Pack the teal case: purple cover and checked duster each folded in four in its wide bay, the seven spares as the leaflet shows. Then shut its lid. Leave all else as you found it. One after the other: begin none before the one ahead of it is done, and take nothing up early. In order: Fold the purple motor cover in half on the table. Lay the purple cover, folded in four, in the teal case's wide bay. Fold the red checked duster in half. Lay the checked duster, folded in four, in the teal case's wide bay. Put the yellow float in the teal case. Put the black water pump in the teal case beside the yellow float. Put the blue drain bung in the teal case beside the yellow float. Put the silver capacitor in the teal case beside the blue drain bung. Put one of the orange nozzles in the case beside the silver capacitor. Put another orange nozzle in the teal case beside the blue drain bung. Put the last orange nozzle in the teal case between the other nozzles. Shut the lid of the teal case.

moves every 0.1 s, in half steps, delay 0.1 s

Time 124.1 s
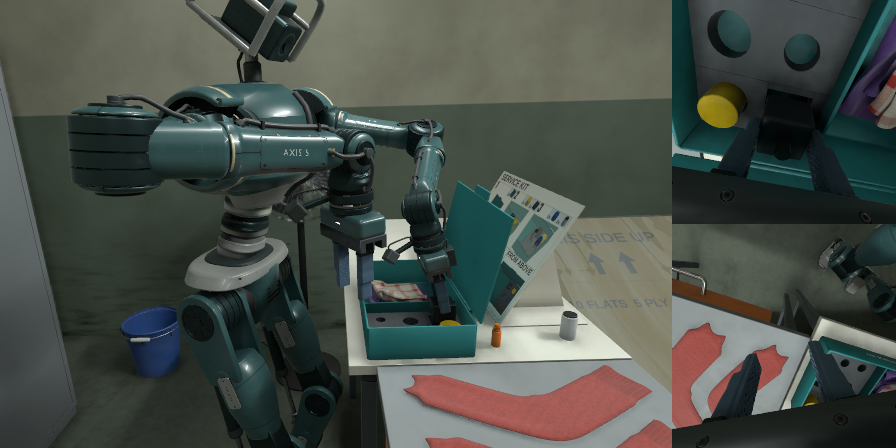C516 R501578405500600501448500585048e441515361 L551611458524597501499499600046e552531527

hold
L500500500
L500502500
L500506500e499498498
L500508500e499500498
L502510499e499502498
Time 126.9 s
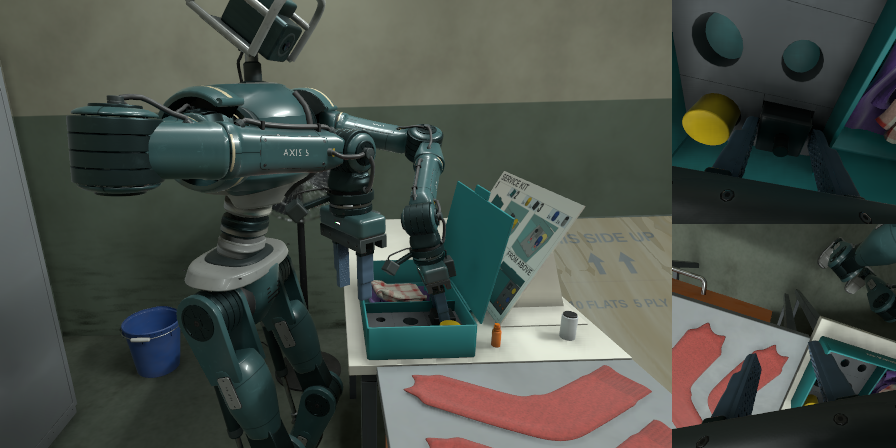C516 R501578405500600501448500585048e441515361 L551615458524597501499499600051e551533526

L496440542500516500503e515456548
L495458568500526500500e516456575
L493476587500534500504
L491486599500536500500
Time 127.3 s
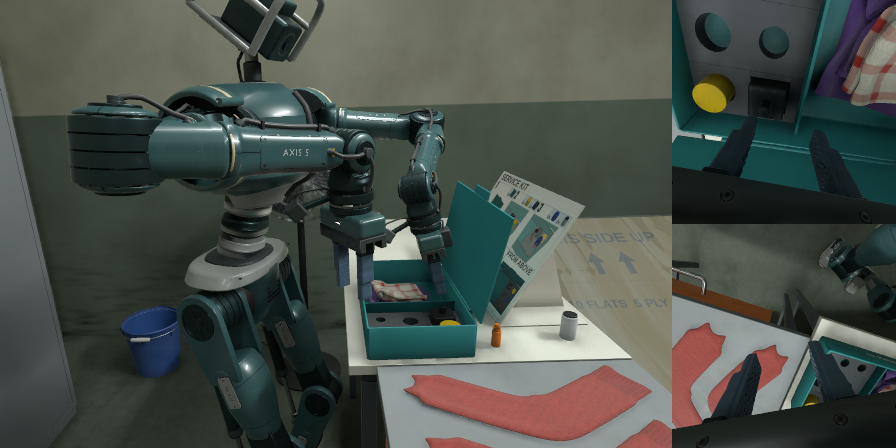C516 R501578405500600501448499585048e441515361 L550602467524597498511500599054e554524536

L491490601500538500500
L491492601502538499500
L493494600502538499504e478478616
L495496599500536500500e466476614
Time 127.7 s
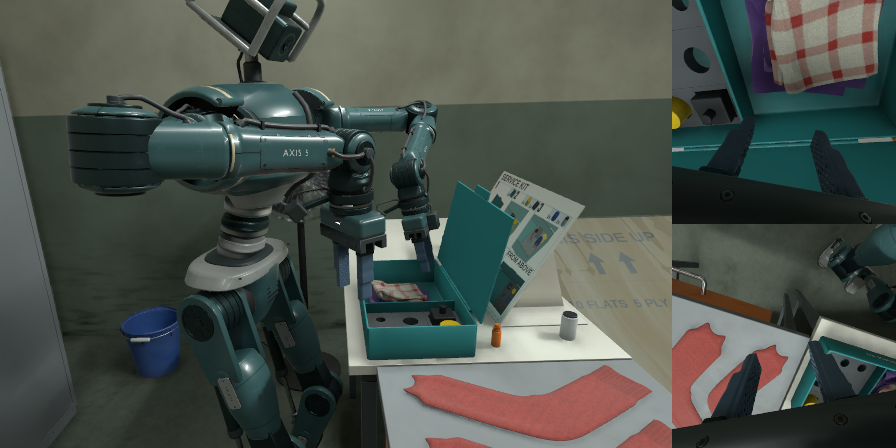C516 R501578405500600501448499585048e441515361 L548599488523597491538500593056e554520560

L497498599500536500500
L501498597500538500500
L505500596500538500504
L512502593501538497500e417512613
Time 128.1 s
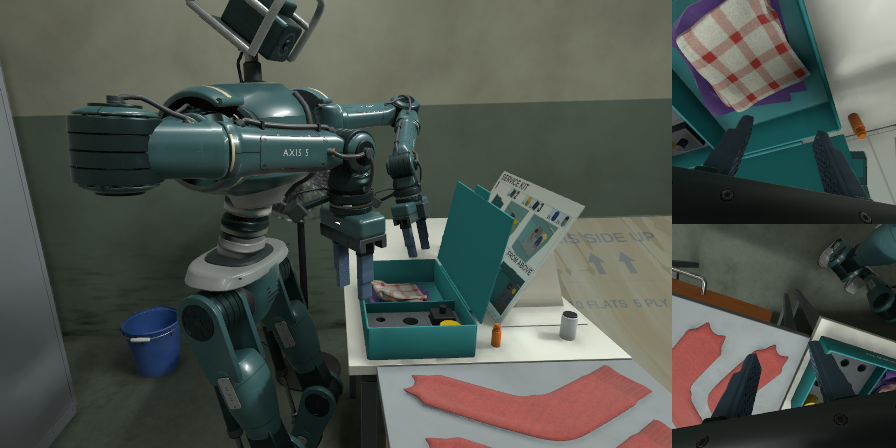C516 R501578405500600501448499585048e441515361 L547598509519597485561500579060e544516586

L518504591501538497500e410518598
L523504587502538499500e413520582
L528504585500538500500e414520567
L533506586500538500500
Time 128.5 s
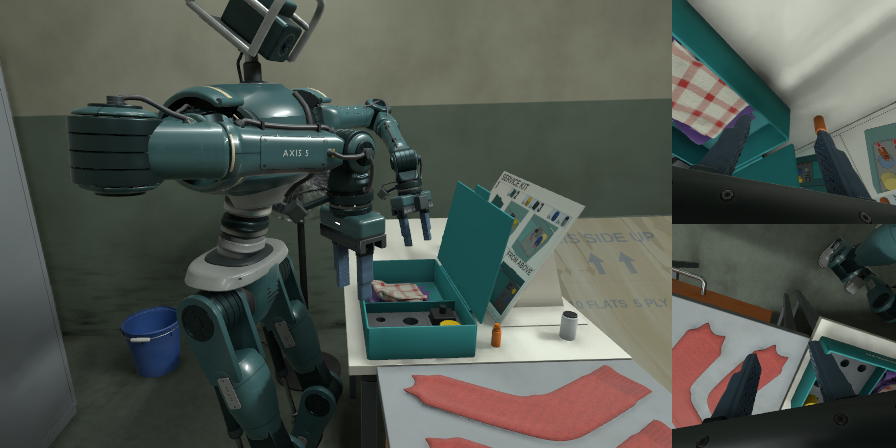C516 R501578405500600501448499585048e441515361 L550599528515597480581500559064e525520607

L533508586502538499500
L534508583501538497500
L535508581501540497500
L537508580502540499500
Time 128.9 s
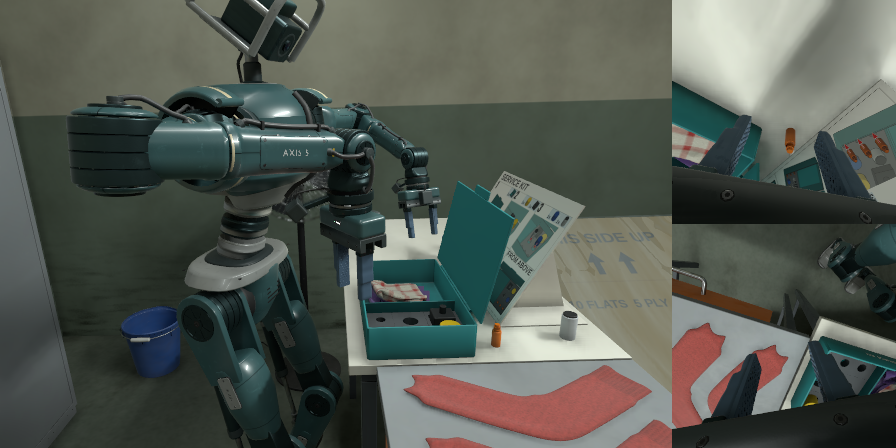C516 R501578405500600501448499585048e441515361 L557600546509597476594500535064e511522617

L540508581500540500500
L541510579500538500500
L540510577502538499500
L546510575501540497500
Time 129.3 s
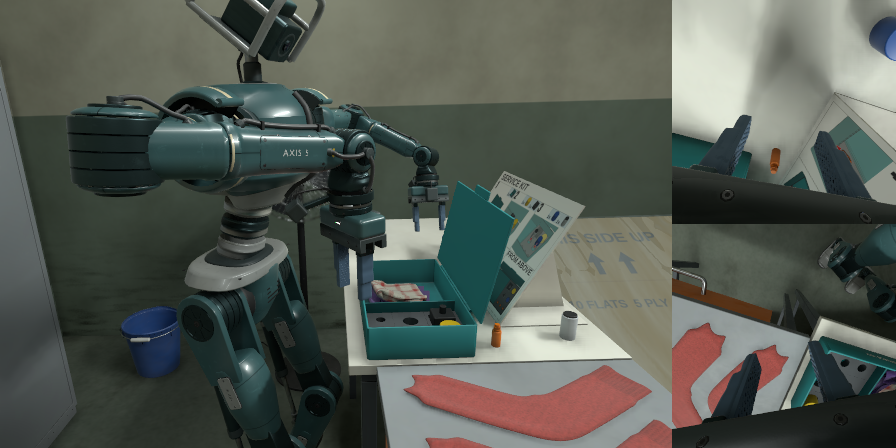C516 R501578405500600501448500585048e441515361 L564602563501597474600501507064e507522618

L547512572499538498500
L551516571500538500500
L556516567502540499500
L556516563502540499500e559494468
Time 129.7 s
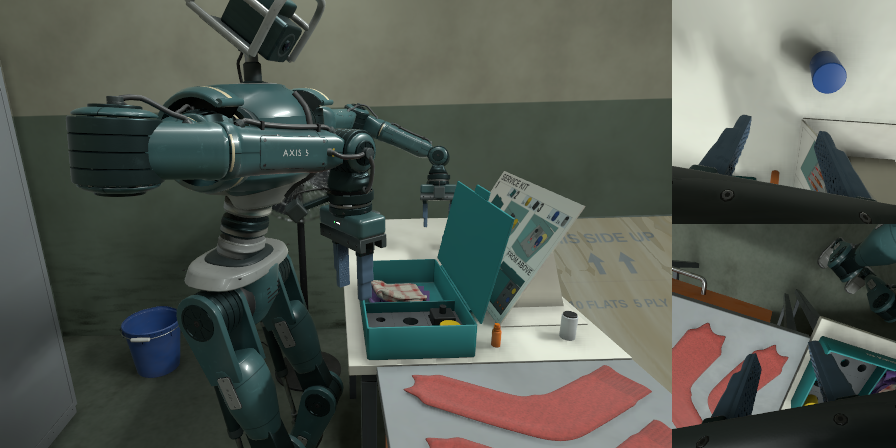C516 R501578405500600501448500585048e441515361 L574605579494596474598500480064e513522615

L554514557501536497500e559498462
L536508536501522497500e537502474
L512504515e514502491
hold
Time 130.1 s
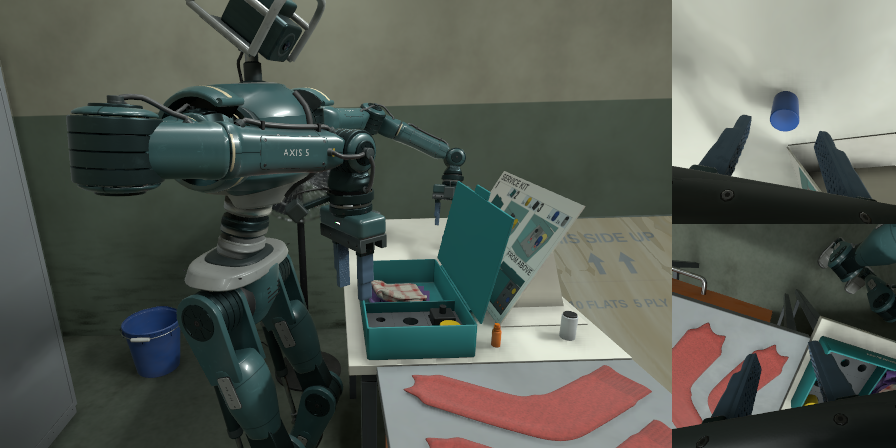C516 R501578405500600501448500585048e441515361 L585608590489596476590500457064e524522609

hold
L495522493500500500493
L491542486500500500485
L489552483
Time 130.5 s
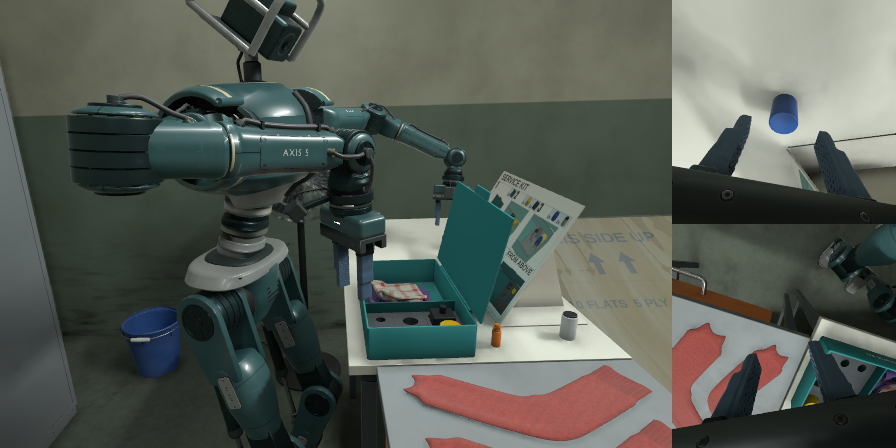C516 R501578405500600501448500585048e441515361 L585609590489597476590500456062e524522608

L491546482
L494528489
hold
hold
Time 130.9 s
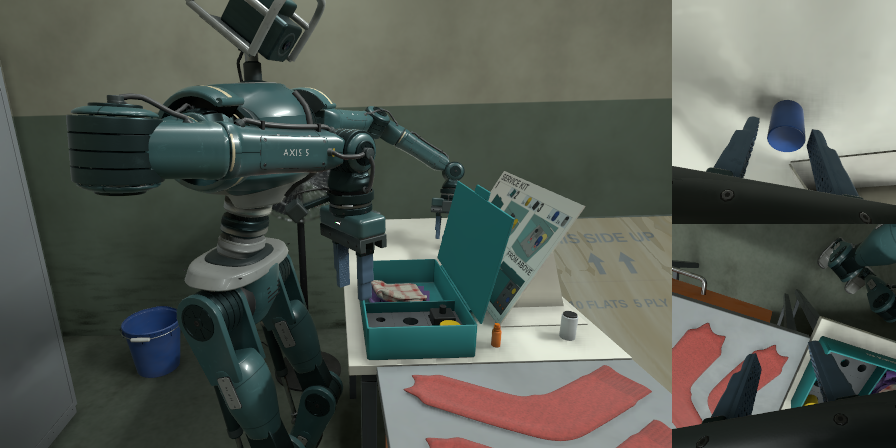C516 R501578405500600501448500585048e441515361 L583618587489597477590500456049e526525607

L500500500500500500460
L500500500500500500460
L500500500500500500460
L500500500500500500465
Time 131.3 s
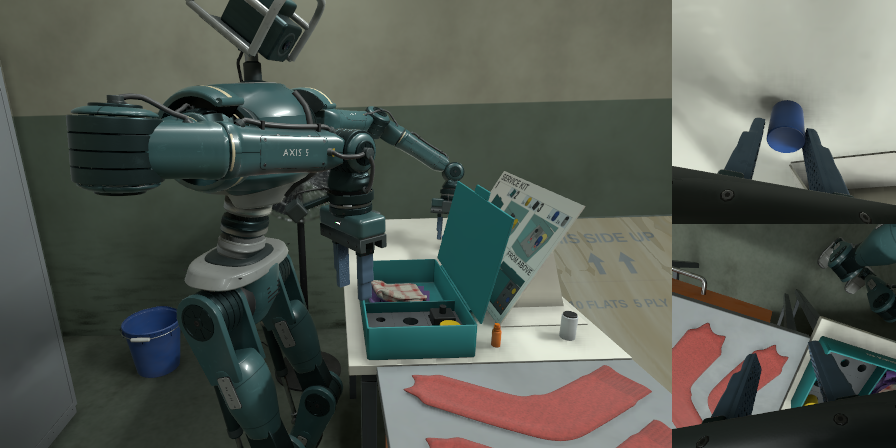C516 R501578405500600501448500585048e441515361 L583618587489597477590500456035e526525607

L500494500
L500470500
L500444500
L500430500
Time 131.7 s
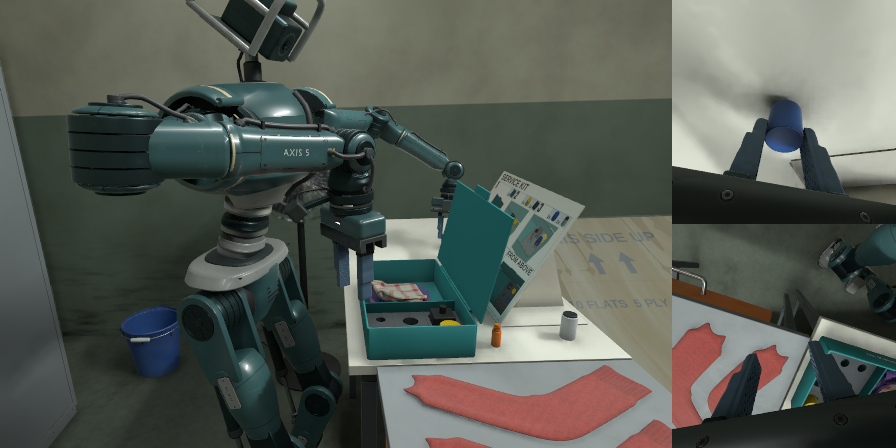C516 R501578405500600501448500585048e441515361 L583616587489597477590500456033e525524607

L500432500
L500458500
hold
hold
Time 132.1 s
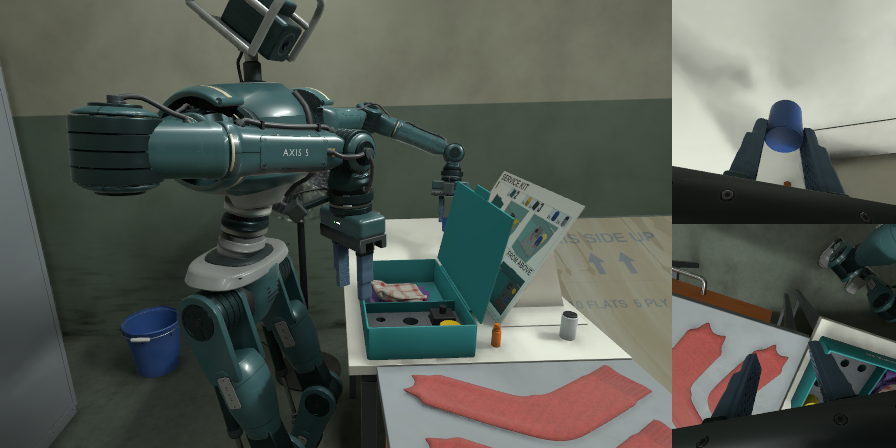C516 R501578405500600501448500585048e441515361 L583603587489597477590500456033e521521611

hold
L500500500
L494498496
L470490468
L442482440
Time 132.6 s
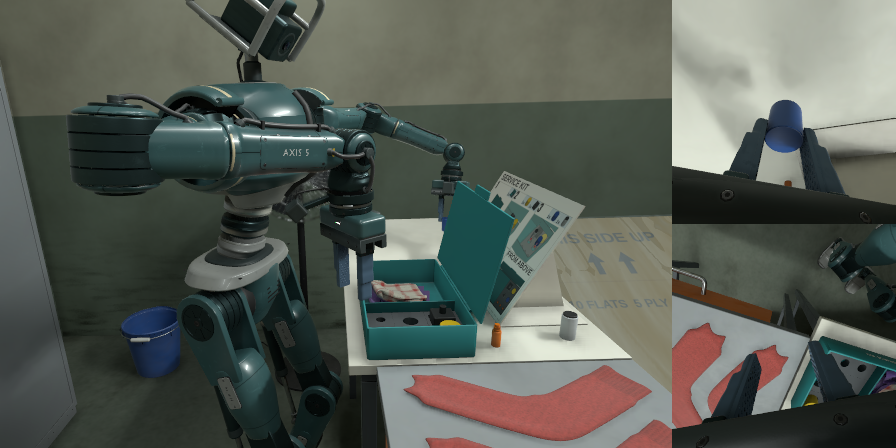C516 R501578405500600501448500585048e441515361 L582603586489597477590500456033e520521611

L428480424500502500500
L431482419
L436484415
L437484414
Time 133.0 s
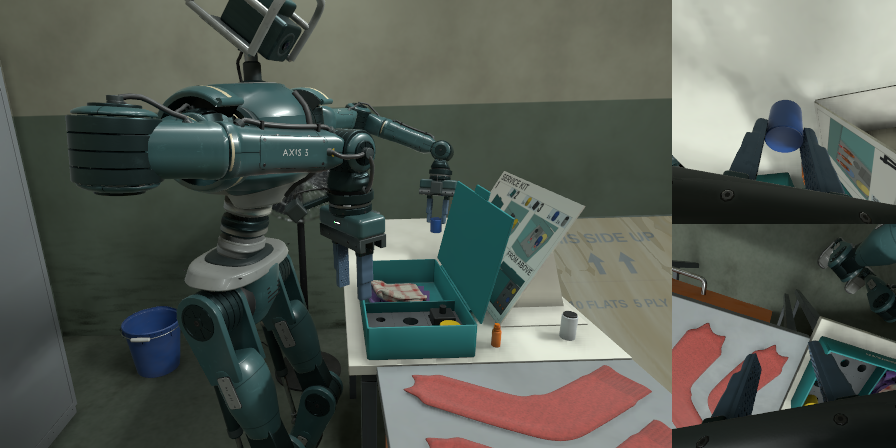C516 R501578405500600501448500585048e441515361 L569599572489597477590500456033e512521616

L439484412499502503500
L442484410
Re498500501 L444486409e525492487
L445488407e534490483
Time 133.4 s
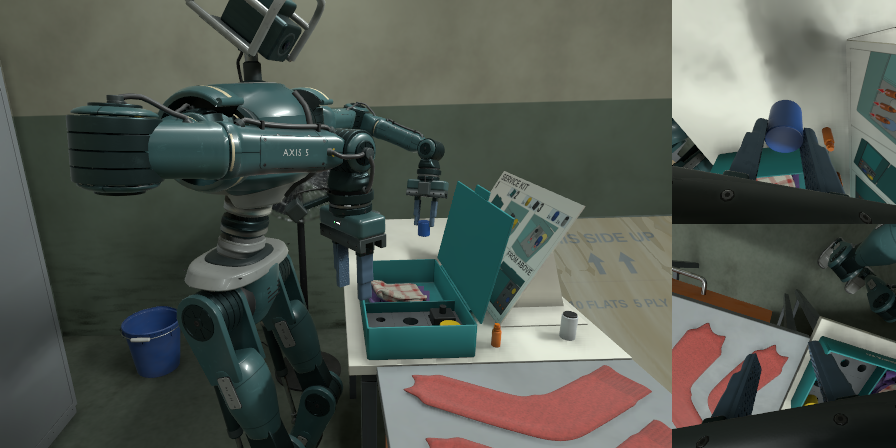C516 R501578405500600501448500585048e441515361 L556596553488597477589500455033e512521616

Re501500502 L449488406e546486473
L451488405498502501500
L457488403
L462490399
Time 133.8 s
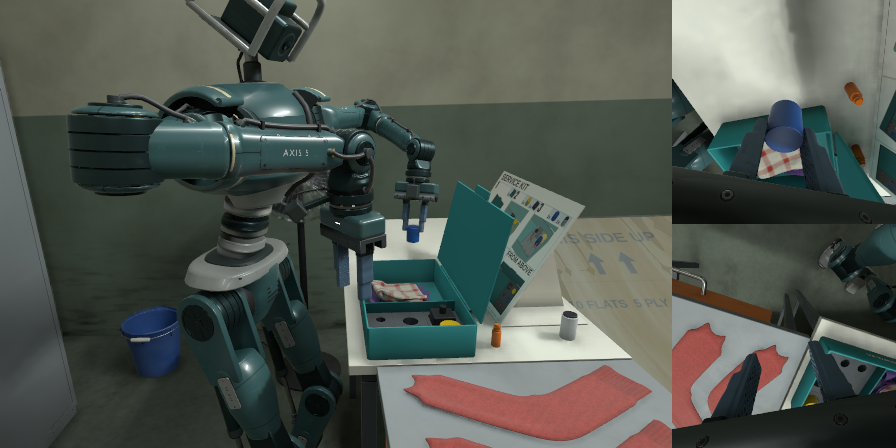C516 R501578405500600501448500585048e441515361 L545593533488597477589500454033e521519610

L467494397501502502500e584482419
L475494394e582484409
L483496393e574488404
L488496394498500501500e564490394
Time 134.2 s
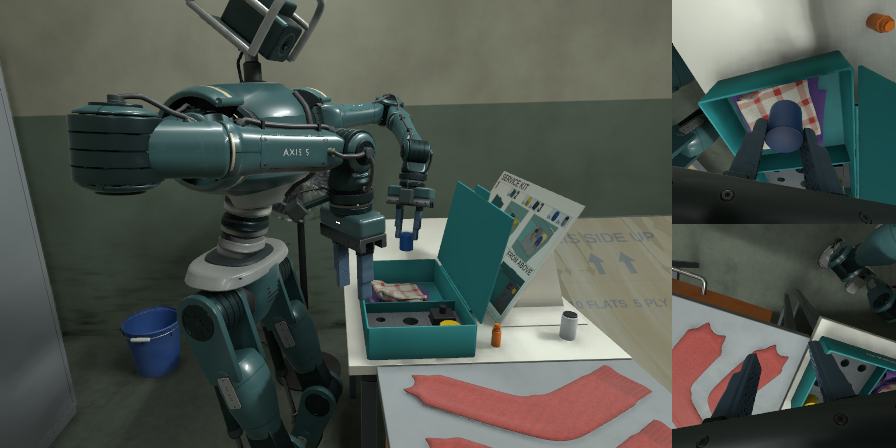C516 R501578405500600501448500585048e441515361 L539592511488597478588501453033e538515594

L489498393
L491500393
L493500392497502499500
L494502394e526502393
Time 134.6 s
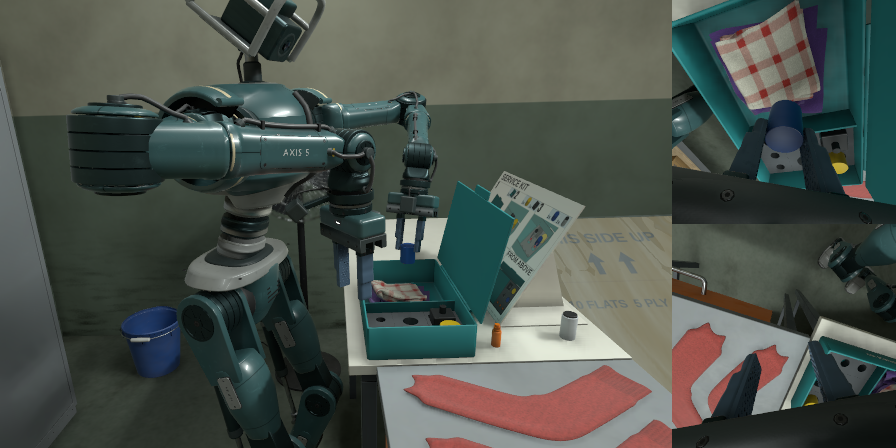C516 R501578405500600501448500585048e441515361 L536591488487597478588501453033e551514571

L494506394e517504394
L496508393500500500500e509510388
L496512393500502500500e501520391
L496518395e494522400
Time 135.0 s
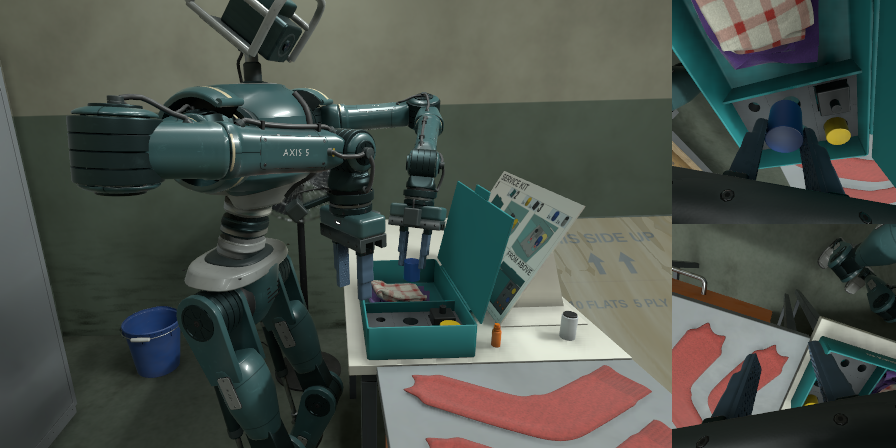C516 R501578405500600501448500585048e441515361 L535593465487597478588500452033e555516547

L497526403e488526407
L498534416
L498542448
L500550483
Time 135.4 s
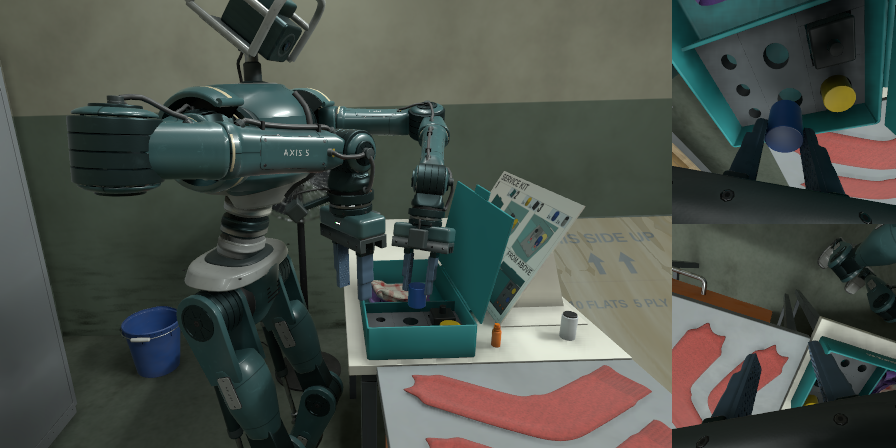C516 R501578405500600501448500585048e441515361 L535598444487597478587500451033e552522527

L504554501
L503550501
L500532500
hold
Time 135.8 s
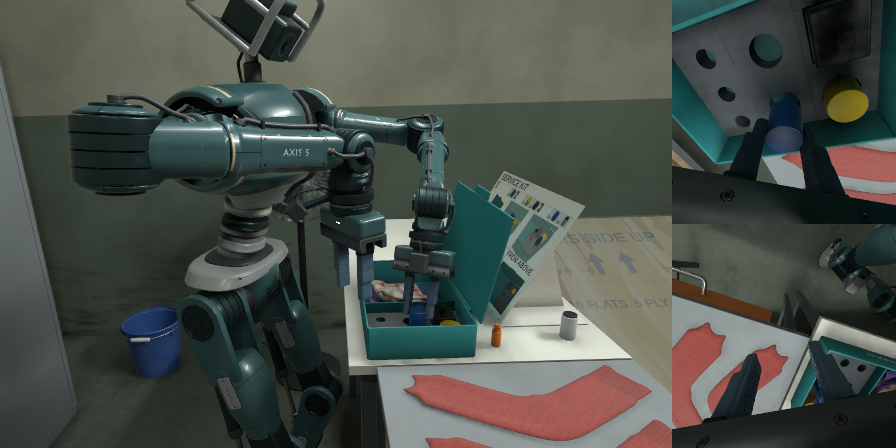C516 R501578405500600501448500585048e441515361 L535609442487597477587500451033e551529523

hold
hold
hold
L499502498
L499504496
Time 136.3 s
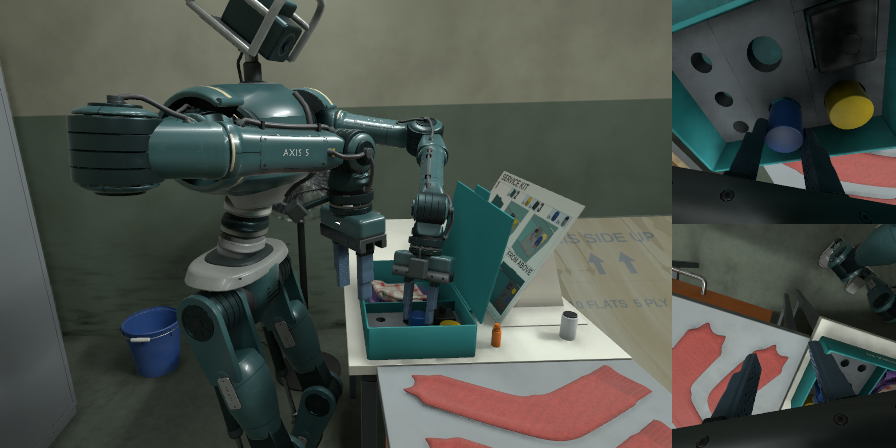C516 R501578405500600501448500585048e441515361 L535610442488597477587500451033e551530523

L499508496
L499510498
L500512500
L500512500
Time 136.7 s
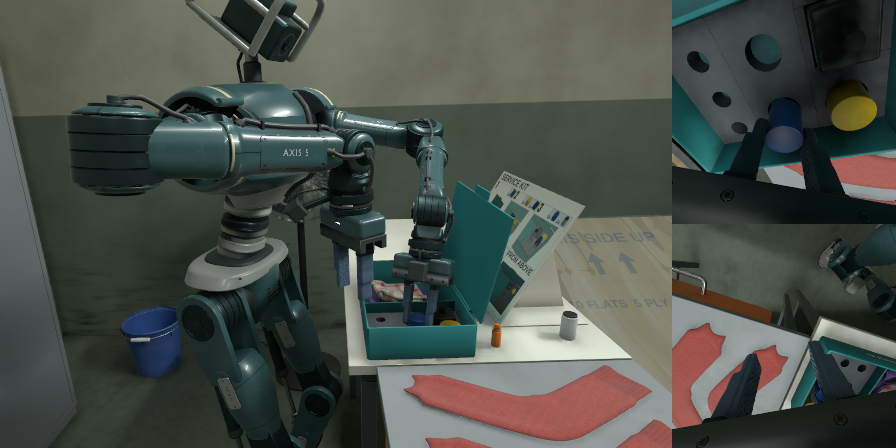C516 R501578405500600501448500585048e441515361 L534612441488597477587500451033e550531522

L501512502e499500496
L501514502
L501518502
L501522502
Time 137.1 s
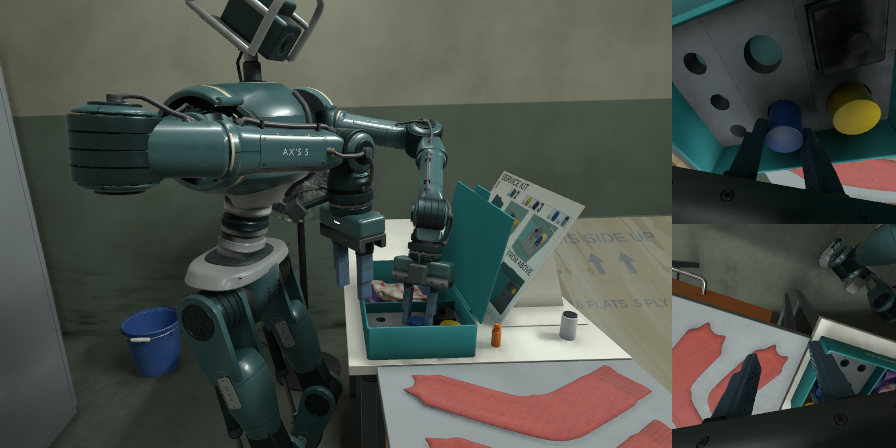C516 R501578405500600501448500585048e441514361 L534613441487596477587500451033e550531522

L503522501
L503526501
L503528501
L503530501
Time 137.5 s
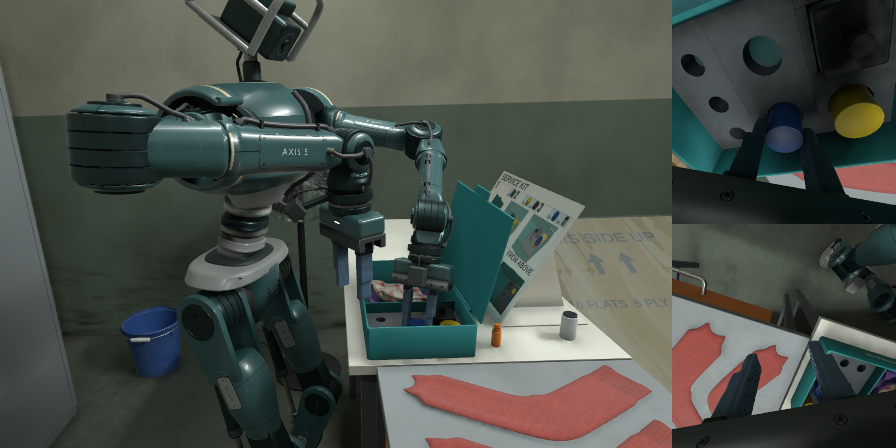C516 R501578405500600501448500585048e441515361 L534614441487596477587500451033e550532522

L503530501
L503530501
L503532501
L503532501
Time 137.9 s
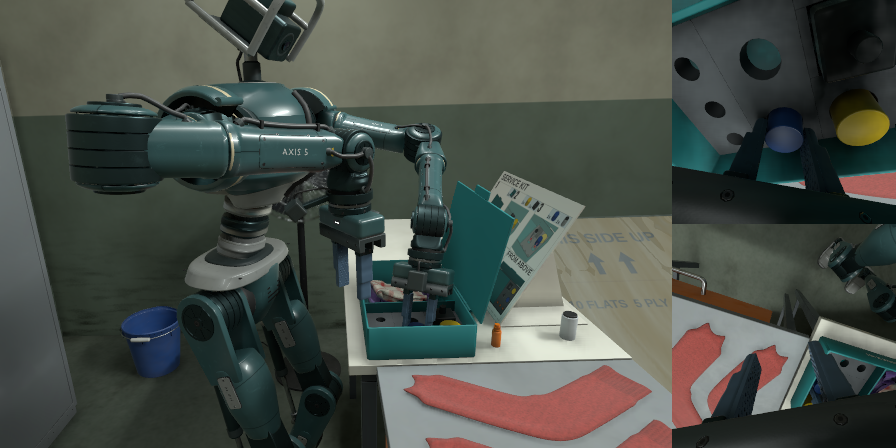C516 R501578405500600501448500585048e441515361 L534616441487596477587500451033e550533522

L503530501
L503534501
L503538501
L503542503
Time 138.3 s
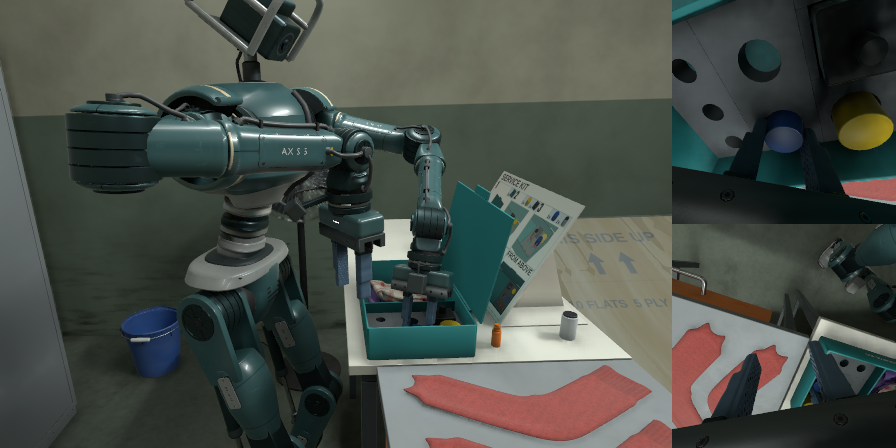C516 R501578406500600500448500585048e441514361 L534618441487596477587500451034e549534521

L503546503
L504502499500500500500
L503500501502500499500
hold
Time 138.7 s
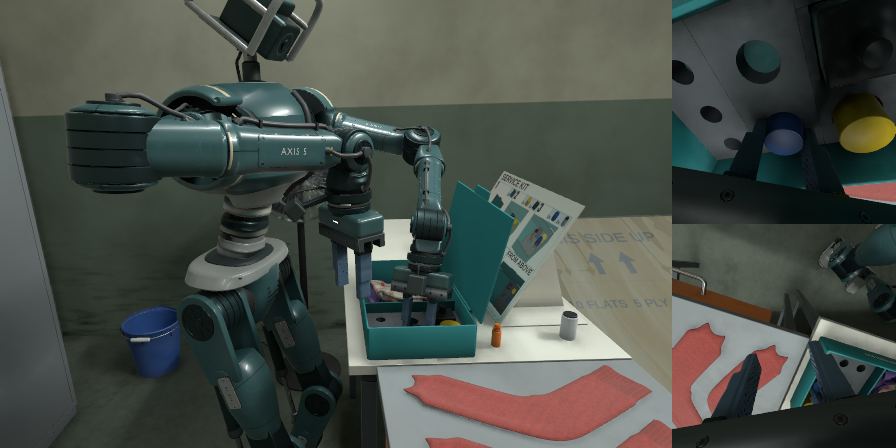C516 R501578405500600501448500585048e441515361 L534618441487596476587499451033e549535522

hold
hold
hold
L503500501502500499510
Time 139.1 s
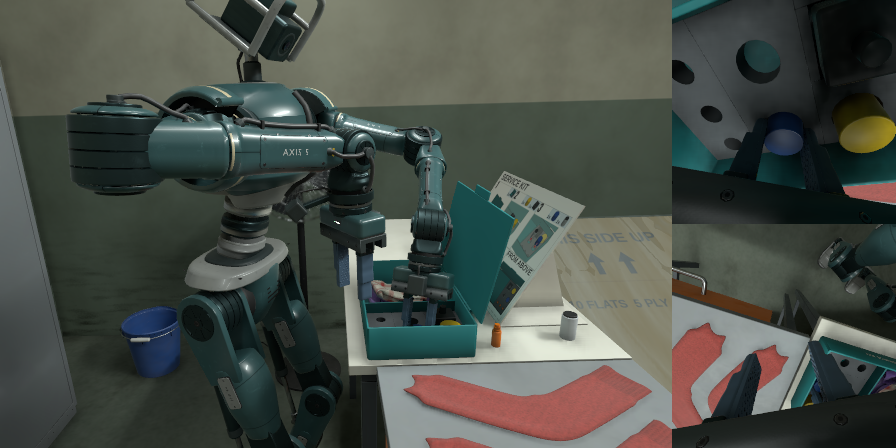C516 R501578405500600501448500585048e441515361 L534618441487596477587500451033e549535522

L503500503502500499506
hold
hold
L500498500
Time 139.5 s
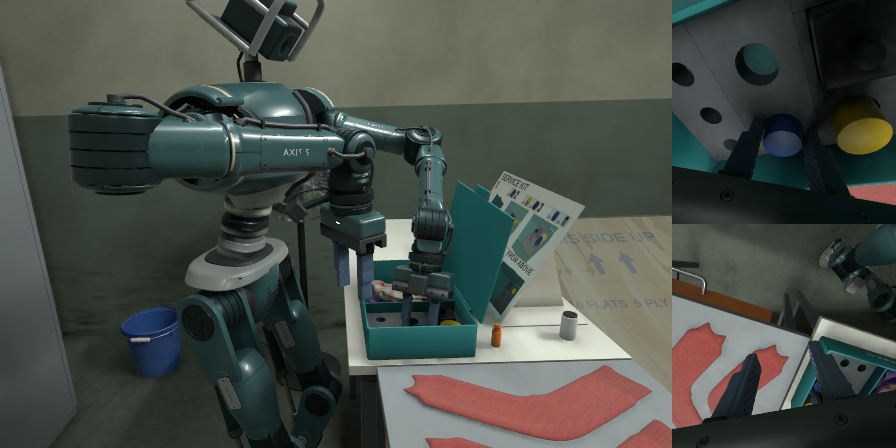C516 R501578405500600501448500585048e441515361 L534618442487597477587500451039e549535522

L497472499
L498442501
L502428512502500499500e512448517
L504428530502500499503
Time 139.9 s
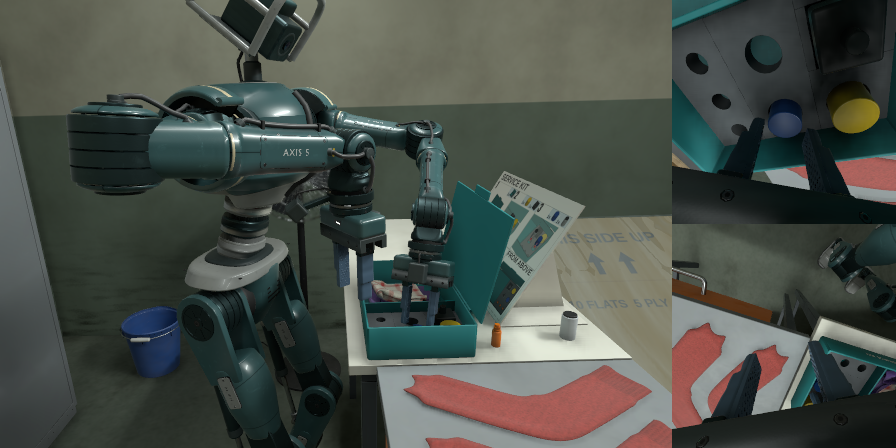C516 R501578405500600501448499585048e441515361 L534610442487597477587500451039e550531523

L507436555504500499500
L511444579506500498504
L513448589508500497500
L513450591507500495500e507452578
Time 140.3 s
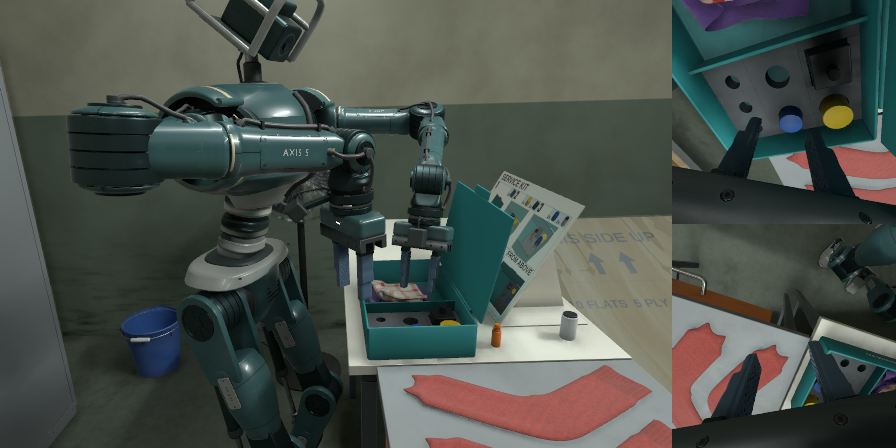C516 R501578405500600501448499585048e441515361 L536597455489597480587500451045e554521533

L513450591509500495500e501450580
L514450593509502497505e495454582
L511450591508502497500
L513448591508500497500
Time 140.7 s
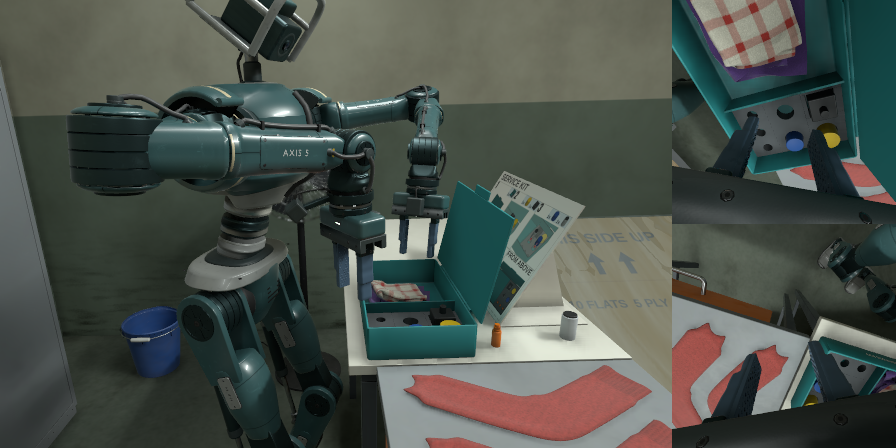C516 R501578405500600501448499585048e441515361 L539586474492599485587499451050e554511551

L513448591509500497500
L513448591509500497500
L514448593508500497500
L514450593508500497500e460478584
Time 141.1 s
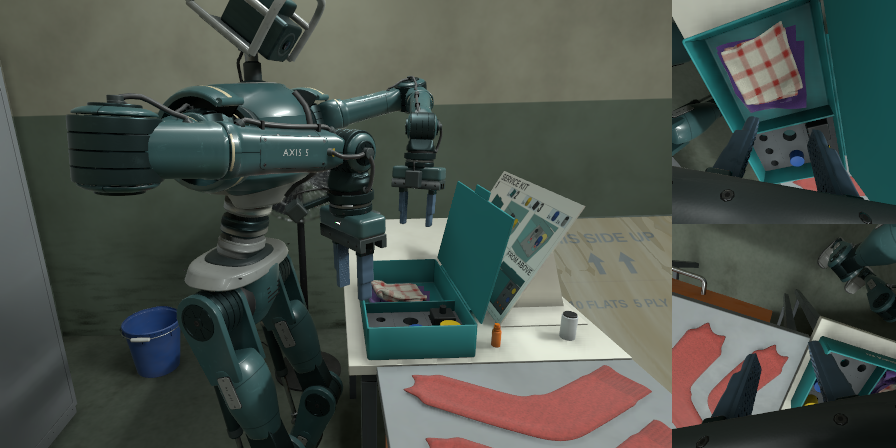C516 R501578405500600501448499585048e441515361 L541574493495599490587500451050e550505569

L513450591509500495500
L513448591509500495500
L515446590508500497500
L516448592508500497500
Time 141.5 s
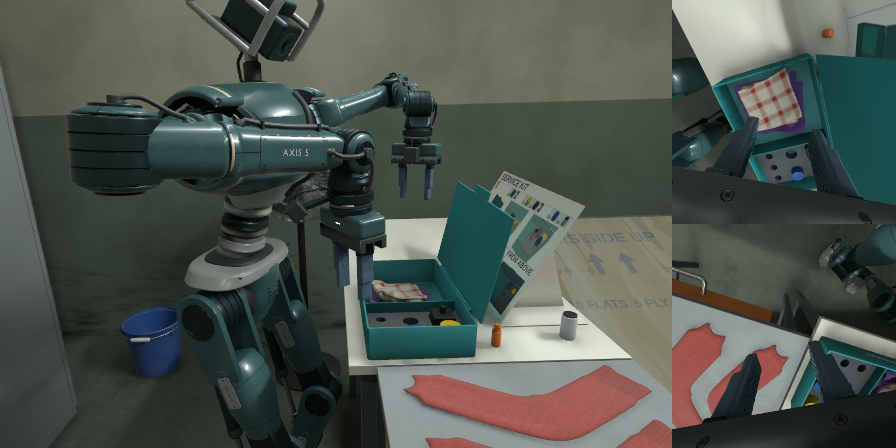C516 R501578405500600501448499585048e441515361 L544563513498600495587499451050e540501587

L514448593509500497500
L513450589509500497500
L508468559e464506536
L506488521
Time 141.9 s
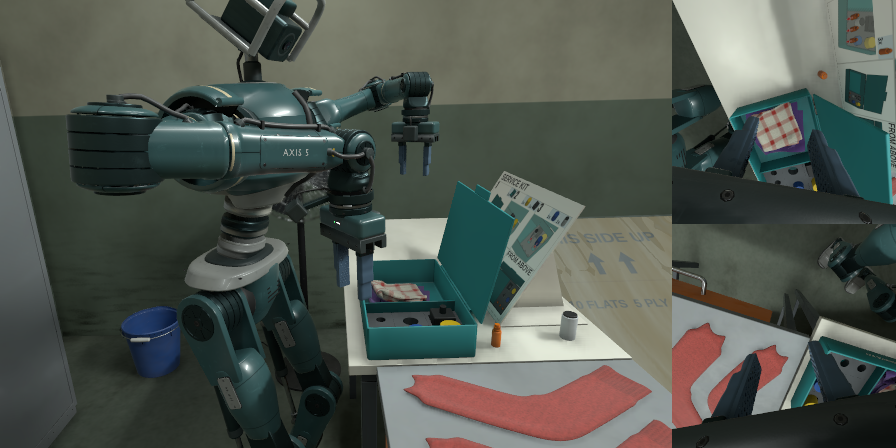C516 R501578405500600501448499585048e441515361 L546553531500600500587500451050e529504602

hold
hold
hold
B500499502
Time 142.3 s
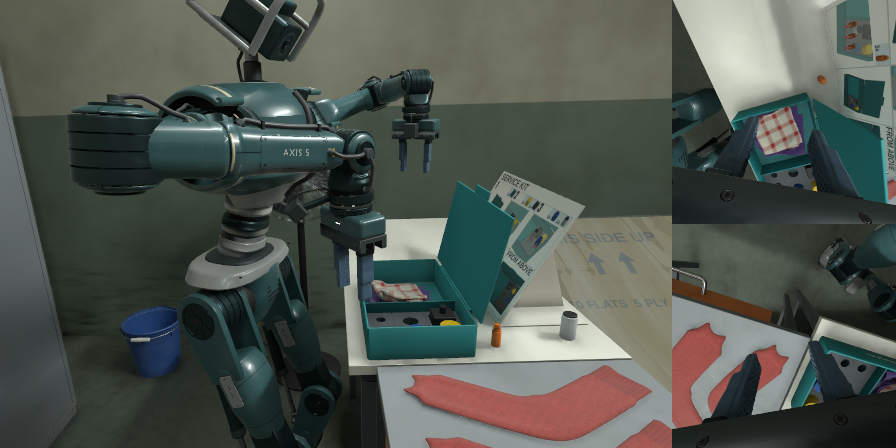C516 R501578405500600501448500585048e441514361 L547552532500600501587500451050e527504604

B499496506
B498493510
B496490514
B496488518
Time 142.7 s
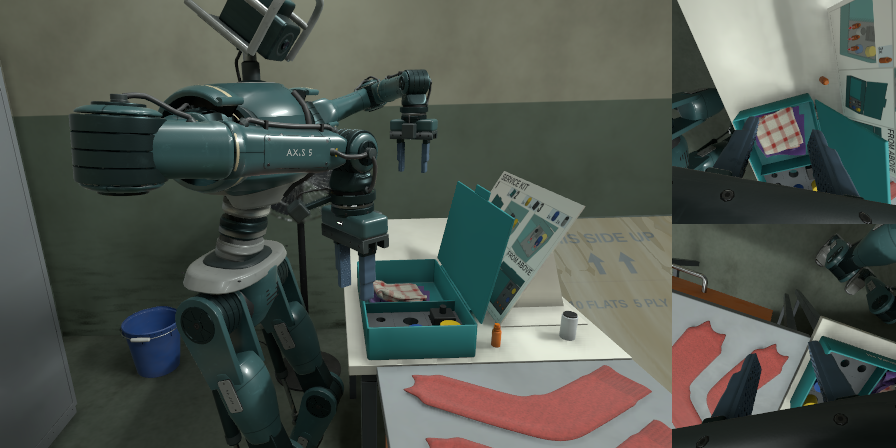C516 R502578405500600501446500584048e443514360 L545552533500600501588500453050e524504604

B495485523
B495482527
B494479531
B493477534
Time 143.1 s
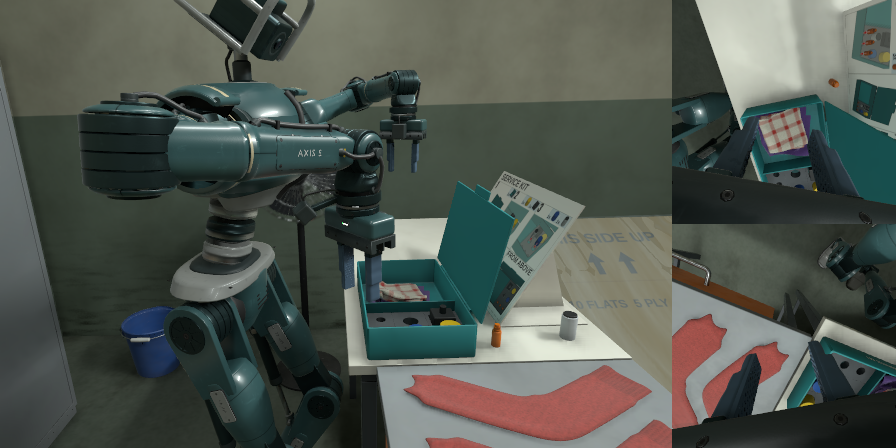C516 R504578403500600501440500580048e448514355 L538552534500600501591500460050e513504603

B492475538
B492473541
B491470545
B491468548
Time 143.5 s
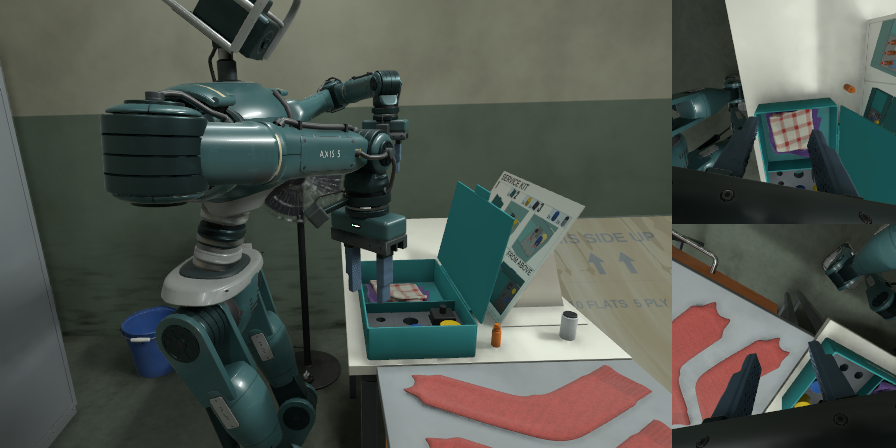C516 R508578401500600501431500573048e457514347 L526552535500600501596500470050e495504601

B490466550
B490465552
B490463555
B490462557
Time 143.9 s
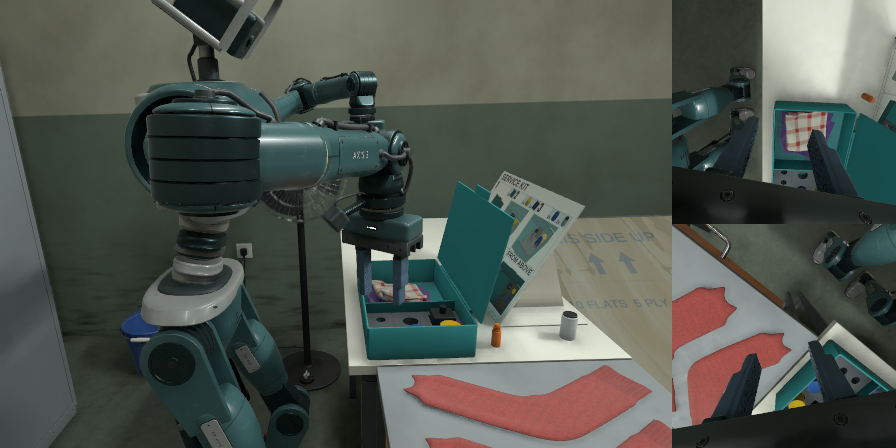C516 R513578399500600501421500562048e471514338 L511552534500600501599500485050e471504595

B489461558
B488460559
B488460560
B489459561
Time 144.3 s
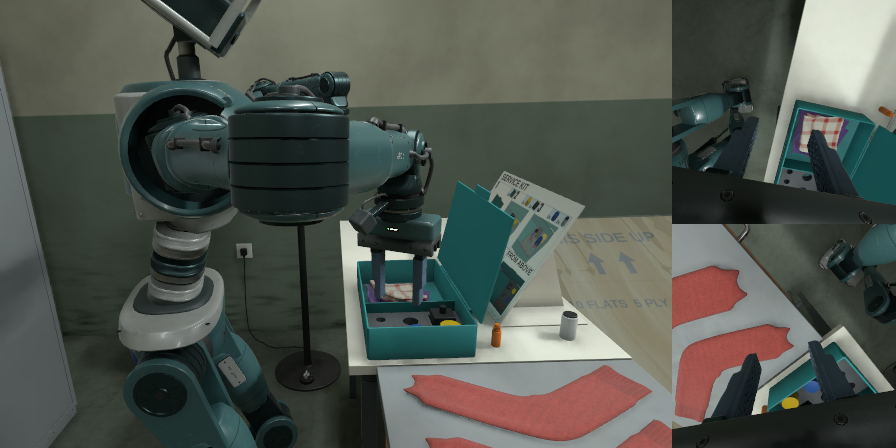C516 R519578397500600501412500547048e488514330 L494552530500600501600500503050e444504583

B489459561
B489459561
B489459561
B489459560
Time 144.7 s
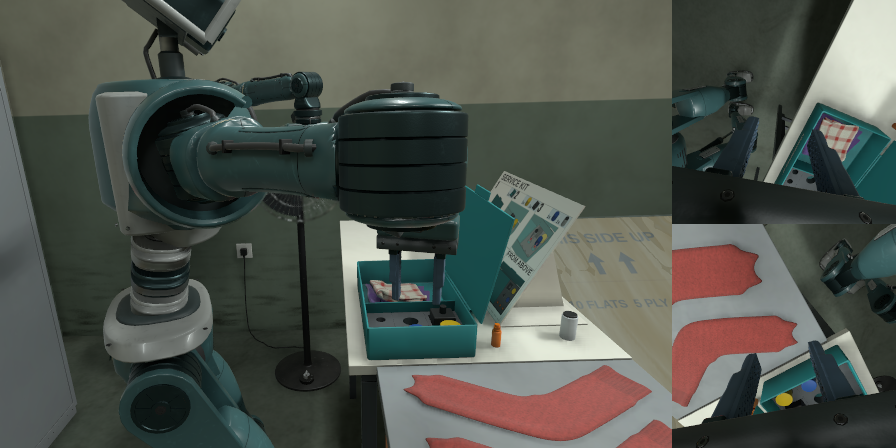C516 R526578397500600501405500530048e508514325 L477552523500600501598500521050e418504566

B489460559
B489461558
B489462557
B490463555
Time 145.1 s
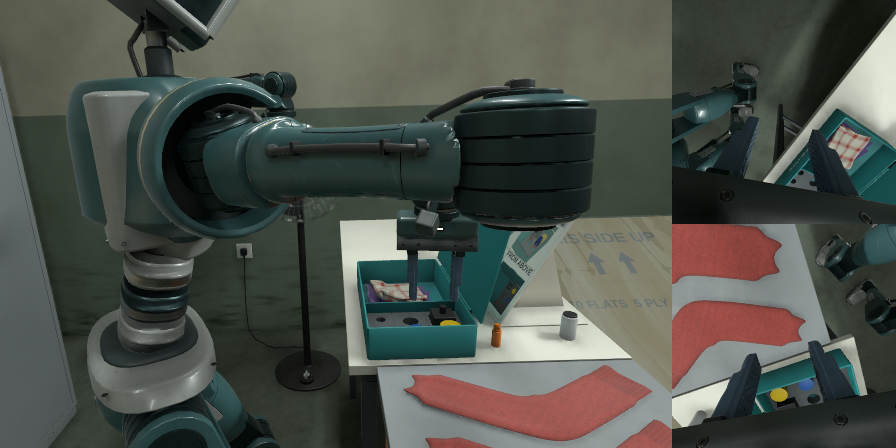C516 R533578398500600500401499513048e528514323 L463552513500600501593500538050e397504545

B490465553
B490467550
B491468547
B491470544
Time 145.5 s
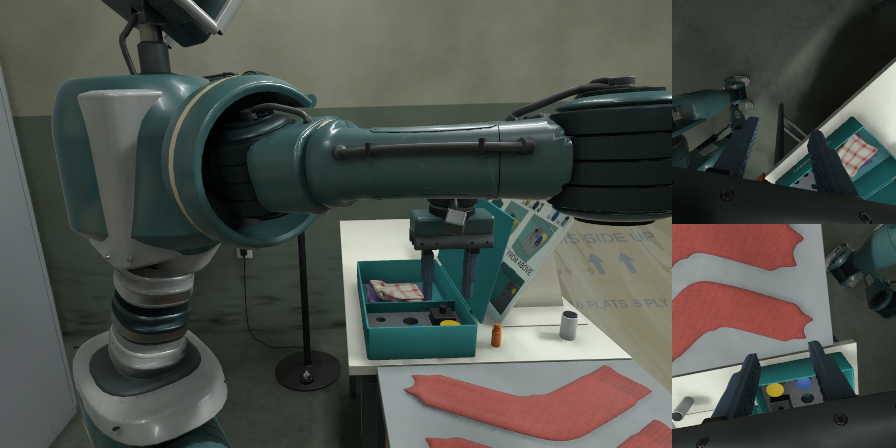C516 R539578400499600500400499497048e545514325 L451552502499600501586500552050e381504523

B492472541
B492475538
L499500501 B493477535
B494479531
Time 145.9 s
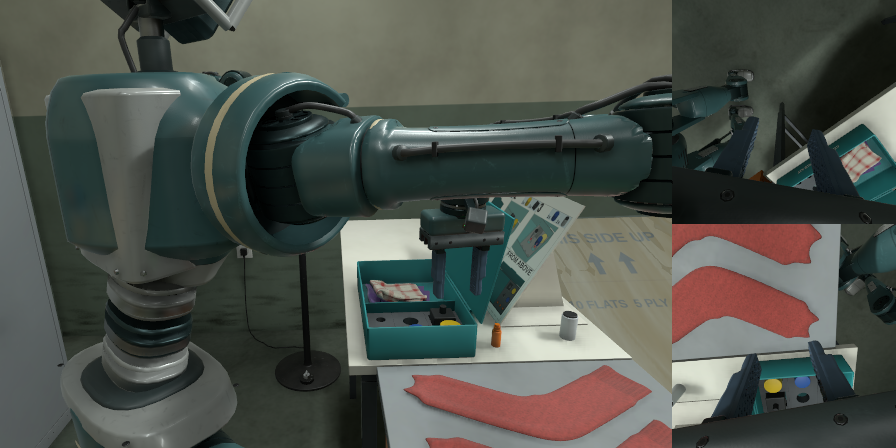C516 R543578401499600500401499485048e559514329 L444552493499600501579500561050e371504505

B495482527
B495485523
B496488519
B497490514
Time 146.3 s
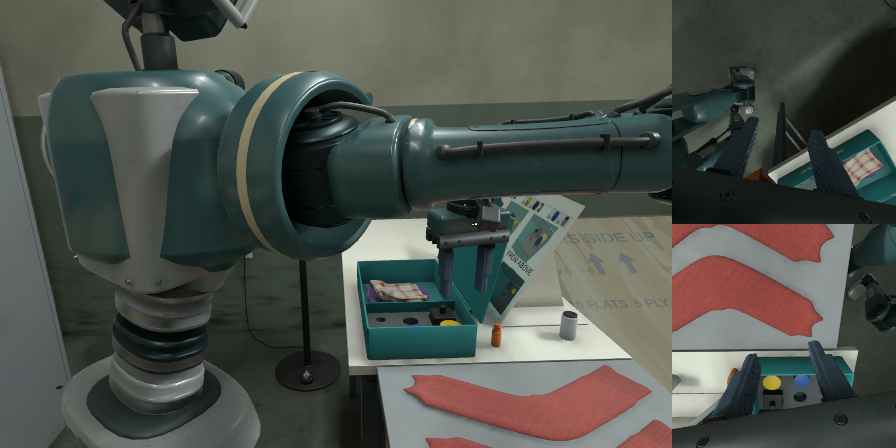C516 R545578403499600500402499478048e567514332 L439552486499600500574500567050e366504492

B498493510
B498496506
hold
hold
